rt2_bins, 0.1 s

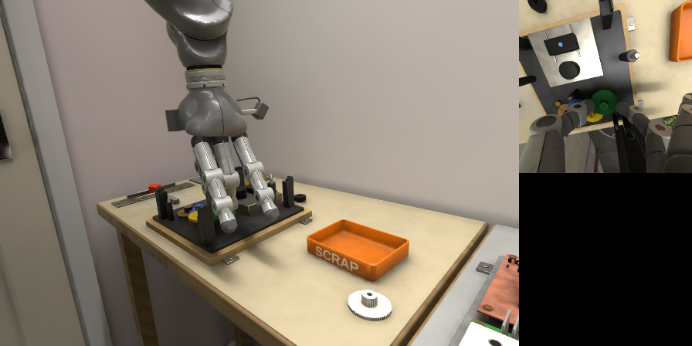R 486 -48 864, 0 0 -100, -48 -88 0, 37, tips 0 -32 176, 30 125 157, 0 29 178, -30 125 157. Camera 138 -383 1028, 79 56 -25, 57 -82 -7

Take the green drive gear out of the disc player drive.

0 128 128 128 128 128 128 193 128 128 128 128 128 128 128 128 128 128 128 128
